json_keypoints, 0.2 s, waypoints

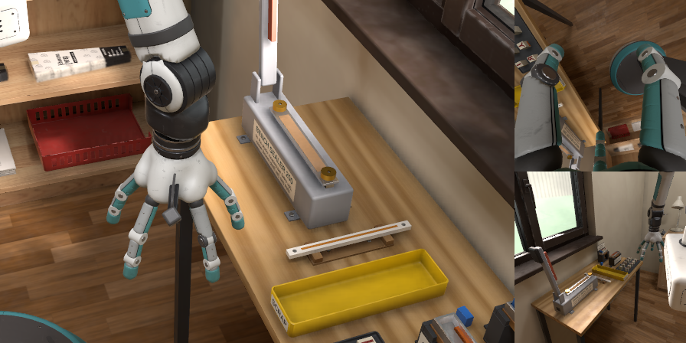R 207 -425 241, 0 0 -100, 0 100 0, 158, tips 0 -90 147, 85 -28 147, 53 73 147, -53 73 147, -85 -28 147. Base. Camera -263 -1135 1051, 50 59 -63, 80 -60 7
{"arm": {"points": [207.1, -425.6, 360.9, 207.0, -514.4, 240.7, 207.0, -336.3, 241.1], "thumb": [0.0, -89.8, 146.7], "index": [85.5, -27.9, 146.7], "middle": [52.8, 72.8, 146.7], "ring": [-52.8, 72.8, 146.7], "little": [-85.5, -27.9, 146.7]}, "base": [0.0, 0.0, 0.000]}

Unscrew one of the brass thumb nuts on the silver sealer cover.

{"arm": {"points": [207.8, -426.8, 360.5, 207.6, -515.4, 240.2, 207.6, -337.3, 240.8]}, "base": [18.5, -43.0, 0.000]}
